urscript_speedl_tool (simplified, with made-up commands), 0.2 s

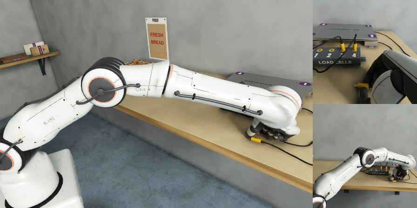R 323 476 649, -22 86 46, 90 0 44, 2, tips 25 48 155, 26 81 157, 9 61 106, -14 57 94, -30 56 85. Camera 475, -4 45 89, 100 9 0

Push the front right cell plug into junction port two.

speedl(in_tool([0.000, 0.000, 0.000, 0.00, 0.00, 0.00]), a=5)
rq_move(255)
set_thumb([0.004, 0.025, -0.018])
set_index([0.006, -0.018, -0.022])
set_middle([0.001, 0.000, -0.023])
set_ring([0.000, 0.000, -0.020])
set_little([0.002, -0.001, -0.013])
